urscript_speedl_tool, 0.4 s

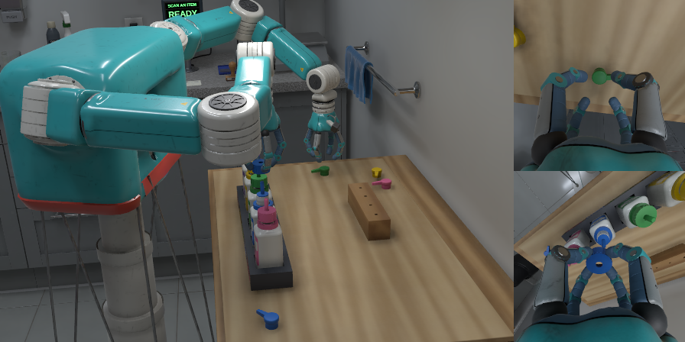R -15 495 1239, 0 100 0, 95 0 33, 29, tips 0 -22 122, 21 0 122, 0 21 122, -22 0 121. L 156 658 1695, 1 100 0, -50 0 -87, 48, tips 0 31 123, 31 0 123, 0 -31 123, -31 0 124. Base. Camera 730, -2 38 92, 100 5 0

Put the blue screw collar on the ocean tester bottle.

speedl(in_tool([0.007, 0.025, -0.002, 0.00, 0.00, -0.04]), a=5) # right
rq_move(225) # right
set_thumb([0.000, 0.000, 0.000]) # right
set_index([0.000, 0.000, 0.000]) # right
set_middle([0.000, 0.000, 0.000]) # right
set_ring([0.000, 0.000, 0.000]) # right
speedl(in_tool([0.000, 0.000, 0.000, 0.00, 0.00, 0.00]), a=5) # left
rq_move(158) # left
set_thumb([0.000, 0.000, 0.000]) # left
set_index([0.000, 0.000, 0.000]) # left
set_middle([0.000, 0.000, 0.000]) # left
set_ring([0.000, 0.000, 0.000]) # left
set_base([0.000, 0.000, 0.000])
